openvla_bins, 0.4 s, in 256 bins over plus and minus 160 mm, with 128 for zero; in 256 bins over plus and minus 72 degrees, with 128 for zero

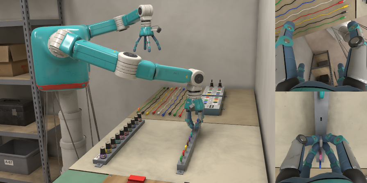R 247 149 1278, 5 97 22, -46 -18 87, 9, tips 0 -12 122, 11 0 123, 0 11 122, -12 0 122. L 55 -245 1701, 5 97 23, 13 22 -97, 126, tips 0 73 123, 73 0 123, 0 -73 123, -73 0 123. Base. Camera 498, -5 -97 -23

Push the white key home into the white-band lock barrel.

125 107 123 128 128 128 0 128 136 123 114 128 119 128 114 119 142 128 119 128 128 128 128 128 128 255 128 128 128 128 128 128 128 128 128 128 128 128 128 128 128
